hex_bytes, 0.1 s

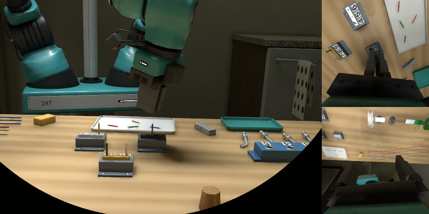R -385 -78 623, 0 100 0, -96 0 -27, 94. L -18 156 654, -21 97 15, 57 -1 82, 8. Camera 1067, 1 24 97, 100 -3 0

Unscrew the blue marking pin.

8008008008008008000008067FA816800800800E72
